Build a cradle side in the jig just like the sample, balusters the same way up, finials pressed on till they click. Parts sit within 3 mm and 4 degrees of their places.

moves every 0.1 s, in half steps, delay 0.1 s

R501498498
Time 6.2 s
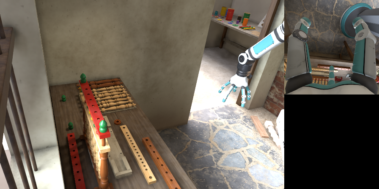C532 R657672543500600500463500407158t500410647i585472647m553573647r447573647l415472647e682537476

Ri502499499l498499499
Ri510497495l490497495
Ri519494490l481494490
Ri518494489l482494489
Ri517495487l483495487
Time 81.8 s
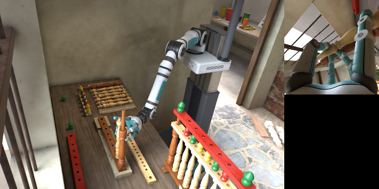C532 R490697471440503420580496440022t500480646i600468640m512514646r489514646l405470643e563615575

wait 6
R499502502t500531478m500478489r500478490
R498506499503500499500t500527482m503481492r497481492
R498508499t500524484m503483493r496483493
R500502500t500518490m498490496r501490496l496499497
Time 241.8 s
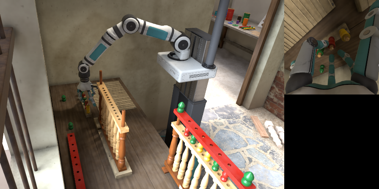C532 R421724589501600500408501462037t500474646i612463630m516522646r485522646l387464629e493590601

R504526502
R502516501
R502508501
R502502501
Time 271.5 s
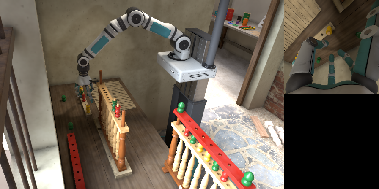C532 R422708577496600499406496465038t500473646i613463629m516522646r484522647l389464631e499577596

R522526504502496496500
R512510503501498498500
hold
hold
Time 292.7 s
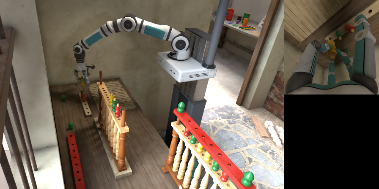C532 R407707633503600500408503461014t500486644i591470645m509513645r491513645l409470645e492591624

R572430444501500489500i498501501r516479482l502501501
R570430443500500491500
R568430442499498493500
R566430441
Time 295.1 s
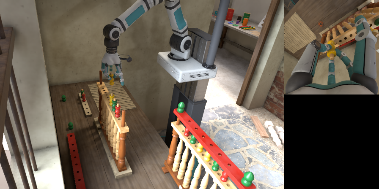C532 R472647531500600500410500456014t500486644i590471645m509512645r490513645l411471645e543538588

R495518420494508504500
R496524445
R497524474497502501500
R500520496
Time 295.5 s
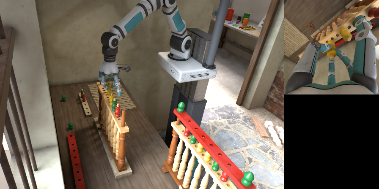C532 R471651512498600497408497461014t500486644i590471645m509512645r490513645l411471645e538545578

R500510504
hold
hold
hold
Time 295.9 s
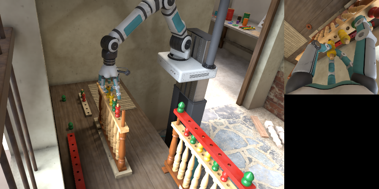C532 R470654511498600497408497461014t500486644i590471645m509512645r490513645l411471645e537546577

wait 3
Rm481479480r518478480
hold
R501498507
hold
hold
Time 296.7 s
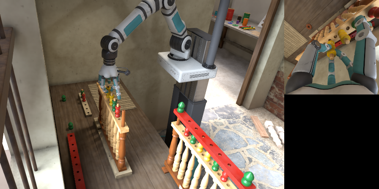C532 R470654511498600497408497461014t500486644i590471645m508512645r490513645l411471645e537546577

hold
R504500506
R505502509
R504506506
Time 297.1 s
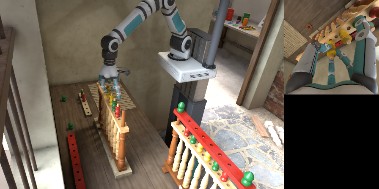C532 R471655512498600497408497461014t500486644i590471645m508512645r490513645l411471645e537546578

R502508505
R501510503
R501510503
R501510503
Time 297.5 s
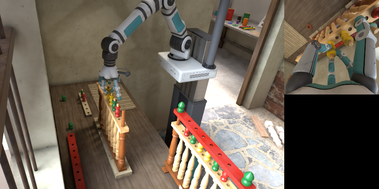C532 R471657512498600497408497461014t500486644i590471645m508512645r490513645l411471645e537546577

R503508504
R502508505
R502506505
R501502503t499523483m481479479r519478479
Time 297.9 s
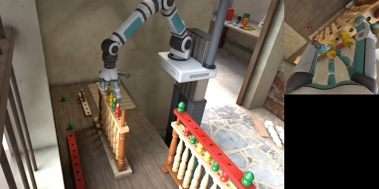C532 R471659513498600497408497461014t500486644i590471645m508512645r490513645l411471645e536547577

R501502503
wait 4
Rt499523484
hold
hold
Rt499512493m489489491r511488491
Rt500500499m500499500r500499500
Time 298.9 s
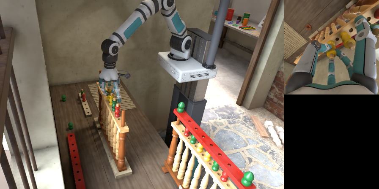C532 R471659512498600497408497461014t500486644i590471645m508512645r490513645l411471645e536547577

Rt500499500m500501500r500501500
Rm500501500r500501500
Rt500500499
Rm500501499r500501499
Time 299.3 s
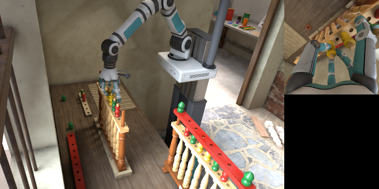C532 R471659512498600497408497461018t500483644i590471645m510514646r489514646l411471645e536547577

Rt500496500i502499499m502504500r497504500l498499499
Rt500491501i512496493m505508500r495507500l488496493
Rt500489502i513496492m506508501r495507501l484495491
R501498503t500494502i513496492m504505501r497504501l484495490
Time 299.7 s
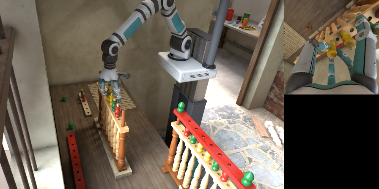C532 R471660513498600497408497461027t500479644i593470644m512517645r487518645l408470643e536547576

Ri512496491m502502501r499502501l488496491
Ri510497492l493498494
Ri505498496l496499496
Ri504499496l496499496
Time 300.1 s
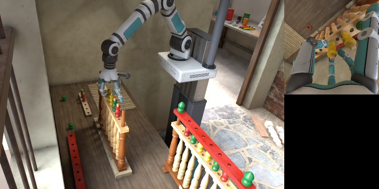C532 R471660513498600497408497461038t500473646i609465633m516522646r484522646l391464633e536547576

hold
R503492504i502499498
R503484504
R503468504499502502500
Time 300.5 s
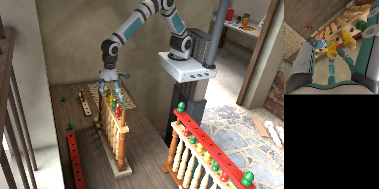C532 R471659513498600497408497461039t500473646i612464630m516522646r484522646l391465632e536547577

R502450505
R501440521
R499438544499500502500
R493444570
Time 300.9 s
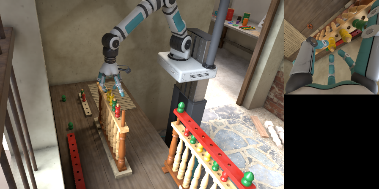C532 R471650514497600496408496462039t500473646i613463629m516522646r484522646l391465632e539543580

R485452591498500504500
R477462602498502504500
R472470609500504504500
R467480609501504503500
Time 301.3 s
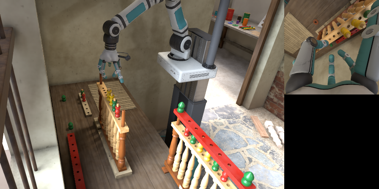C532 R468640531495600495408493462039t500473646i613463629m516522646r484522646l391465632e545536591

R464492607502504501500
R460504605502506501500
R458514604504506500500
R456524603505504498500
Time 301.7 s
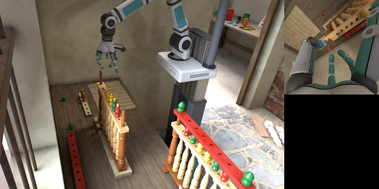C532 R460639554493600496406492465039t500473646i613463629m516522646r484522646l391465632e547534600

R456536599504504497500
R455548594503504495500
R455556587503504495500
R457562584503502493500
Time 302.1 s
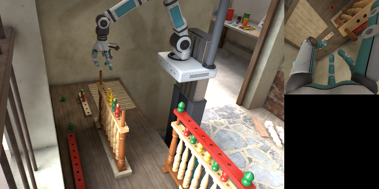C532 R450646575496600498405496468039t500473646i613463629m516522646r484522646l391465632e539536604

R458568577503500493500
R458574573503500495500
R456576568503500495500
R455578565502500496500
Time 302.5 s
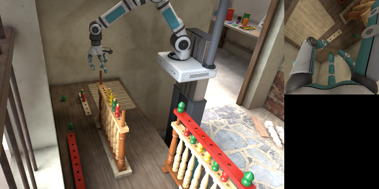C532 R441661592502600500405502469039t500473646i613463629m516522646r484522646l391465632e525544607

R454582562500498496500
R454584558
R451584554500496500500
R450582552
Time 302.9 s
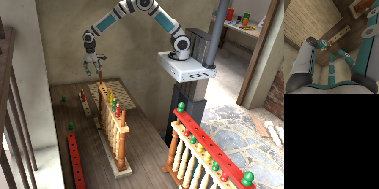C532 R431679605506600500405506468039t500473646i613463629m516522646r484522646l391465632e510557611

R449582551499496502500
R447584550498496504500
R445584549499496506500
R448576544501496507500
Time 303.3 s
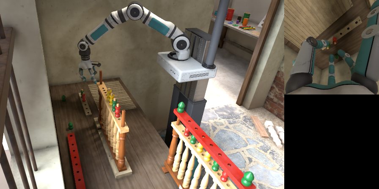C532 R419698616506600499406505465039t500473646i613463629m516522646r484522646l391465632e498574616

R451566536501496507500
R459550529501496507500
R473532518501498507500
R487516509
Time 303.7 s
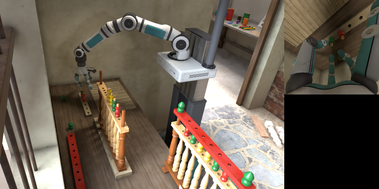C532 R409713625502600500407502462039t500473646i613463629m516522646r484522646l391465632e491592620

hold
hold
hold
hold
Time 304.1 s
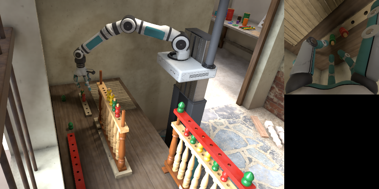C532 R407715626500600500407500462039t500473646i613463629m516522646r484522646l391465632e490594621

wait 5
R502498496
hold
hold
hold
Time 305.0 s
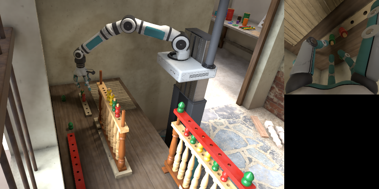C532 R406715626500600500407500462039t500473646i613463629m516522646r484522646l391465632e490594621

R501510498
R500524496500498500500
R502536496
R502540496
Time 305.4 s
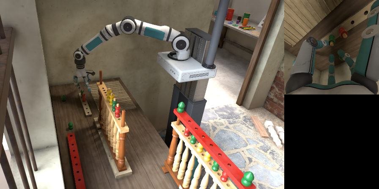C532 R406718625500600500408500462039t500473646i613463629m516522646r484522646l391465632e490597620

R501540498
R503536499
R502530501
R502524501
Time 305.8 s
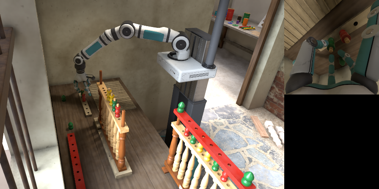C532 R406727625500600500408500461039t500473646i613463629m516522646r484522646l391465632e489604620

R504518500
R503510499
hold
hold
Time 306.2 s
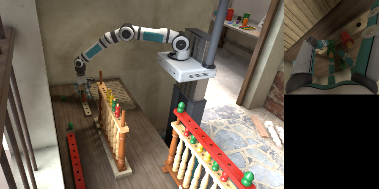C532 R406731625500600500408500461039t500473646i613463629m516522646r484522646l391465632e488608620

Rt500501500m499499500r501499500
Rt500505500m497496500r503496500
Rt500508500m495493500r505494500
Rt500510500m494492500r506492500
Rt500504499m498498499r502498499l497499497
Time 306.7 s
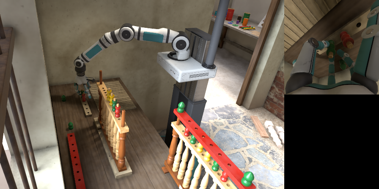C532 R406731625500600500408500461030t500477646i613463629m514519647r486519647l391465632e488608620

Rt500513493i497501503m493490494r507490494l499499499
Rt500502500i500501500m499498500r501498500l497499497
Rt500501500m500499500r501499500
Rt500512492i499500501m493490493r507490493l499500499
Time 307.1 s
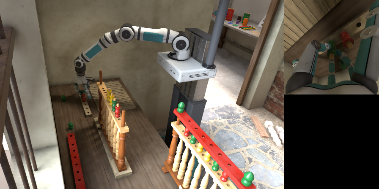C532 R406731625500600500408500461018t500484645i612464630m510514646r490514646l390464632e488608620

Rt500525482i497500503m486481484r514481484l502501502
Rt500527479i495501504m484479482r516478481l505502504
Ri493502505l506502505
Ri494502505l506502504
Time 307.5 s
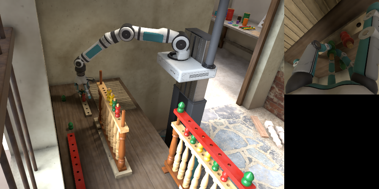C532 R406731625500600500408500461015t500486644i608465634m509512644r491514645l393465635e488608620

Rt500525481i494502504l506502504
Ri494502504m484480483
R502496501l506502504
R502488501i495502503l506502504
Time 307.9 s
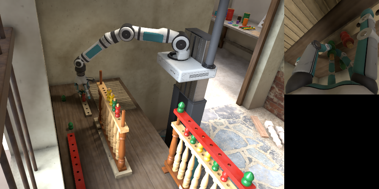C532 R406731625500600500408500461014t500486643i599468640m509512644r491514645l400468640e488608620

R502478501501500503500
R503458499i496501502r516478482
R504440497i496501502l501500500
R506422496
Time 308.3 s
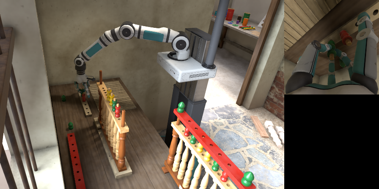C532 R406727625499600500408499461014t500486643i595469643m509512644r491514645l406470643e489603620

R513414491499500497500i497501501m483480483
R528412478500502496500i497501501r516478481l502501501
R544418464501504494500
R556420454501504494500
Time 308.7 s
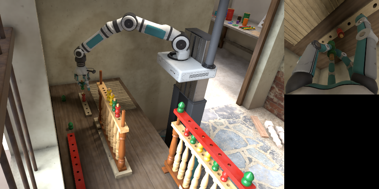C532 R409710622500600500408500462014t500486643i590471644m509513645r490514645l407470643e492588619

R562420450502504492500l502501501
R565422449501504494500
R567422450501504494500
R568422451
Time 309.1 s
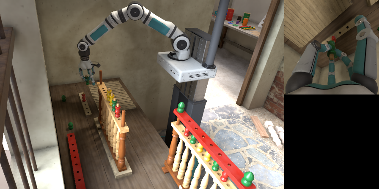C532 R421693612504600501407504465014t500486643i590471645m509512645r490514645l409471645e501569613

R567422448t500525482m483481482l502500500
R567424448501502498500
R566424447
R566426446500500500500
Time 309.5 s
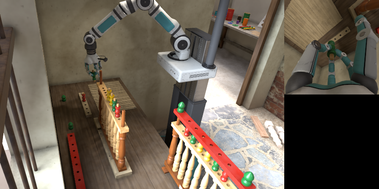C532 R436676601506600502406506466014t500486644i590471645m509513645r490513645l411471645e514553608

R567428444501498503500
R566430441500496504500
R564432438498496504500
R563438430498494504500
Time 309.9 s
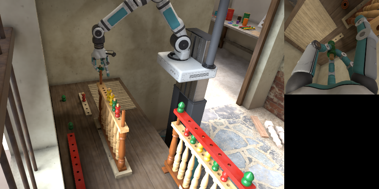C532 R449661588503600502406504465014t500486644i590471645m509513645r490513645l411471645e530541605

R559444424498494504500
R554450417497494505500
R550458411497492505500
R542470405498494504500
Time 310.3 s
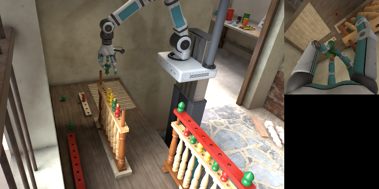C532 R462649571499600502408500461014t500486644i590471645m509513645r490513645l411471645e544534602

R533480400499496502500
R522492395497496501500
R512502393497498501500
R499512393497502501500
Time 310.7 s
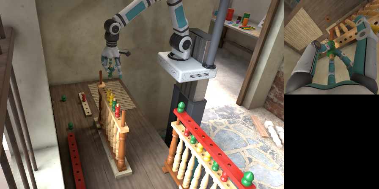C532 R469645549496600501409497458014t500486644i590471645m509513645r490513645l411471645e547534596

R489520399497506501500
R486528420496506503500
R488532447496504503500t500524482m482481482r518478480
R493528477
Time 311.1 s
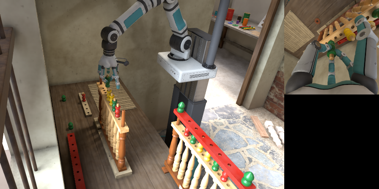C532 R467649527496600501408496460014t500486644i590471645m509513645r490513645l411471645e540541585

R500520496
R501510503
hold
hold
